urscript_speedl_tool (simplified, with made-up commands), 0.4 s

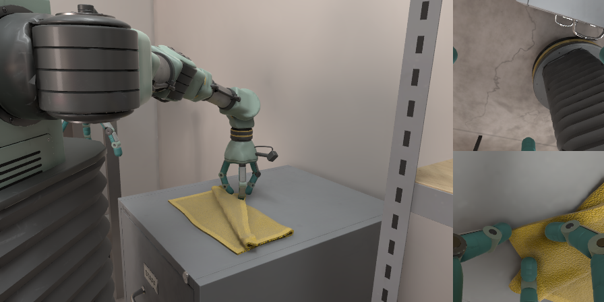R 42 377 976, 0 100 0, -83 0 -56, 39, tips 0 -28 147, 24 14 146, -23 14 146. L -336 235 883, 0 100 0, 98 0 -21, 142, tips 0 82 147, 71 -41 147, -71 -41 147. Camera 394, 0 26 97, 100 -1 0

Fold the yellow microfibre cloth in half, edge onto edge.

right: speedl(in_tool([0.000, 0.003, 0.003, 0.00, 0.00, 0.00]), a=5)
right: rq_move(202)
right: set_thumb([0.000, 0.016, 0.001])
right: set_index([-0.011, -0.005, 0.001])
right: set_middle([0.013, -0.007, -0.002])
left: speedl(in_tool([0.000, 0.000, 0.000, 0.00, 0.00, 0.00]), a=5)
left: rq_move(0)
left: set_thumb([0.000, 0.000, 0.000])
left: set_index([0.000, 0.000, 0.000])
left: set_middle([0.000, 0.000, 0.000])
